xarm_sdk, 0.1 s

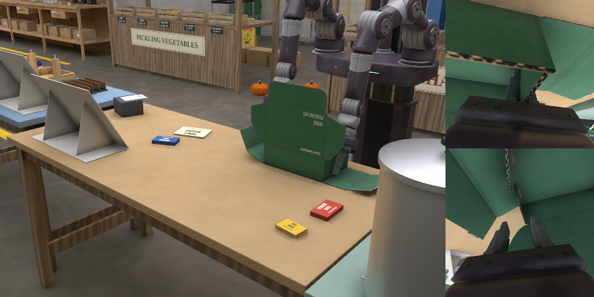R 535 -117 115, 47 7 -88, -3 100 6, 46. L 505 139 21, 42 2 -91, -3 100 0, 6. Base. Camera 1794 865 662, -67 -65 -36, -69 72 0
right.set_servo_cartesian([535.5, -117.4, 115.4, 176.1, 28.2, -179.9])
right.set_gripper_position(414)
left.set_servo_cartesian([505.0, 138.6, 20.7, 179.7, 24.9, -178.4])
left.set_gripper_position(59)
base.move(0.0, 0.0, 0.0)

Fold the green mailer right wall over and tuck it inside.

right.set_servo_cartesian([523.6, -151.6, 139.4, 174.9, 31.6, -181.1])
right.set_gripper_position(590)
left.set_servo_cartesian([502.5, 138.7, 14.0, 179.5, 25.2, -178.5])
left.set_gripper_position(1)
base.move(0.0, 0.2, 0.0)
